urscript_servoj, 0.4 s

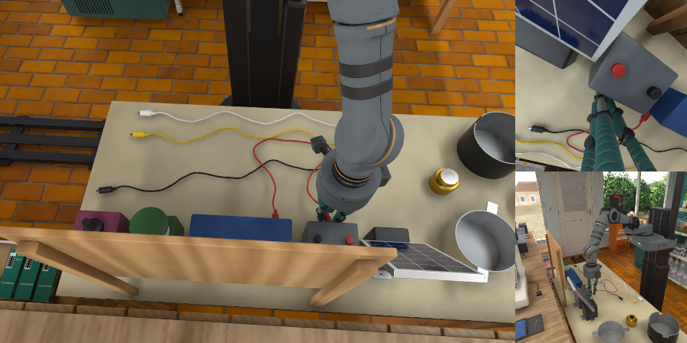R joints -17 -14 63 83 -11 37 -59, 593 271 55, 4 1 -100, 99 -14 4, 19. Torso joints 869. Base. Camera 866 170 776, -43 -9 -90, -20 98 0
servoj([-0.2976, -0.2457, 1.1057, 1.4419, -0.1962, 0.6446, -1.0316])
rq_move(217)
set_torso([0.869])
set_base([0.000, 0.000, 0.0000])

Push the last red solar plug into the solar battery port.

servoj([-0.2970, -0.2490, 1.0977, 1.4577, -0.1961, 0.6349, -1.0221])
rq_move(197)
set_base([0.000, 0.000, 0.0004])
